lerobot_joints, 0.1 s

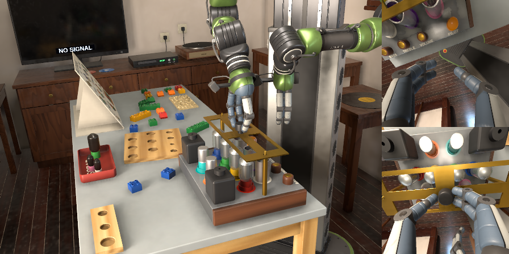R joints -29 -18 113 14 -58 158, 360 -39 187, 0 0 -100, -67 -74 1, 26, tips 0 -23 145, 12 21 147, -12 20 146. L joints -42 -19 110 37 -106 71, 203 23 163, 0 0 -100, -92 -39 0, 33, tips 0 26 145, 12 -25 146, -12 -25 146. Torso joints 824. Base. Camera 1225 349 570, -78 -50 -38, -52 85 -6
{"right_j1.pos": -29.2, "right_j2.pos": -17.6, "right_j3.pos": 112.9, "right_j4.pos": 14.0, "right_j5.pos": -58.0, "right_j6.pos": 157.8, "right_grip.pos": 21, "right_thumb_x.pos": 0.0, "right_thumb_y.pos": -22.5, "right_thumb_z.pos": 144.7, "right_index_x.pos": 11.5, "right_index_y.pos": 21.1, "right_index_z.pos": 146.7, "right_middle_x.pos": -11.5, "right_middle_y.pos": 20.1, "right_middle_z.pos": 146.2, "left_j1.pos": -42.4, "left_j2.pos": -19.4, "left_j3.pos": 110.2, "left_j4.pos": 37.3, "left_j5.pos": -106.3, "left_j6.pos": 70.9, "left_grip.pos": 26, "left_thumb_x.pos": 0.0, "left_thumb_y.pos": 25.6, "left_thumb_z.pos": 145.4, "left_index_x.pos": 11.5, "left_index_y.pos": -24.9, "left_index_z.pos": 146.3, "left_middle_x.pos": -11.5, "left_middle_y.pos": -24.5, "left_middle_z.pos": 146.3, "t1.pos": 824.1, "forward.pos": 0.0, "left.pos": 0.0, "turn_left.pos": 0.0}

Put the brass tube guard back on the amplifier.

{"right_j1.pos": -27.9, "right_j2.pos": -17.9, "right_j3.pos": 116.3, "right_j4.pos": 15.9, "right_j5.pos": -61.6, "right_j6.pos": 154.7, "right_grip.pos": 29, "right_thumb_x.pos": 0.0, "right_thumb_y.pos": -27.6, "right_thumb_z.pos": 144.7, "right_index_x.pos": 11.5, "right_index_y.pos": 25.8, "right_index_z.pos": 146.7, "right_middle_x.pos": -11.5, "right_middle_y.pos": 24.8, "right_middle_z.pos": 146.2, "left_j1.pos": -42.2, "left_j2.pos": -19.7, "left_j3.pos": 111.9, "left_j4.pos": 37.8, "left_j5.pos": -106.8, "left_j6.pos": 72.7, "left_grip.pos": 26, "left_thumb_x.pos": 0.0, "left_thumb_y.pos": 25.7, "left_thumb_z.pos": 145.3, "left_index_x.pos": 11.5, "left_index_y.pos": -25.2, "left_index_z.pos": 146.4, "left_middle_x.pos": -11.5, "left_middle_y.pos": -24.9, "left_middle_z.pos": 146.4, "t1.pos": 824.1, "forward.pos": 0.0, "left.pos": 0.0, "turn_left.pos": 0.0}
